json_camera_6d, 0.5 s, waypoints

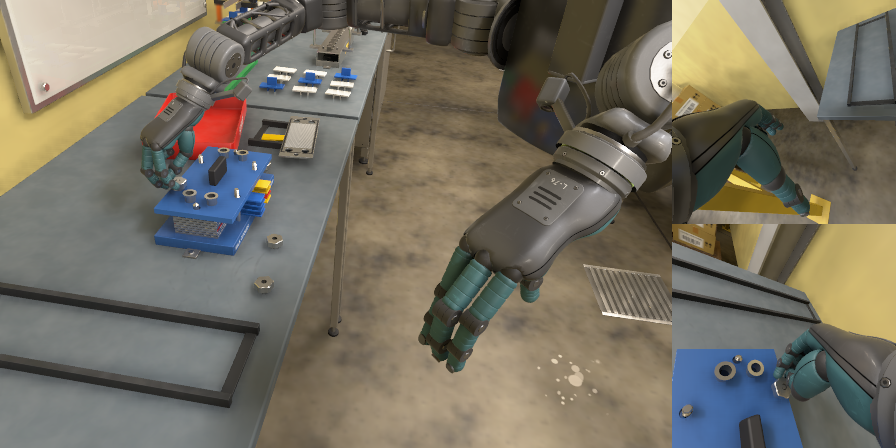R -276 -73 875, -5 84 55, -74 34 -59, 0, tips 8 58 113, 24 53 122, 6 61 125, -10 43 55. L 129 77 441, -5 83 56, 85 -26 47, 96, tips 15 12 123, 21 -106 124, 4 -106 125, -12 -107 122. Base. Camera 533, 5 -83 -56
{"right": {"position": [-0.276, -0.073, 0.875], "rotation": [0.673, 0.434, -0.599, -0.738, 0.337, -0.585], "gripper": 0.000, "thumb": [0.008, 0.058, 0.113], "index": [0.024, 0.053, 0.122], "middle": [0.006, 0.061, 0.125], "ring": [-0.010, 0.043, 0.055]}, "left": {"position": [0.129, 0.077, 0.441], "rotation": [-0.530, -0.498, 0.686, 0.846, -0.258, 0.466], "gripper": 0.096, "thumb": [0.015, 0.012, 0.123], "index": [0.021, -0.106, 0.124], "middle": [0.004, -0.106, 0.125], "ring": [-0.012, -0.107, 0.122]}, "base": [0.000, 0.000, 0.000]}

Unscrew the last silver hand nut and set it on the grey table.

{"right": {"position": [-0.276, -0.074, 0.882], "rotation": [0.996, 0.082, -0.043, -0.081, 0.552, -0.830], "gripper": 0.000, "thumb": [0.017, 0.062, 0.113], "index": [0.021, 0.041, 0.119], "middle": [0.005, 0.043, 0.117], "ring": [-0.010, 0.043, 0.055]}, "left": {"position": [0.130, 0.077, 0.443], "rotation": [-0.530, -0.499, 0.686, 0.846, -0.259, 0.465], "gripper": 0.096, "thumb": [0.015, 0.012, 0.123], "index": [0.021, -0.106, 0.124], "middle": [0.004, -0.106, 0.125], "ring": [-0.012, -0.107, 0.122]}, "base": [0.000, 0.000, -0.001]}
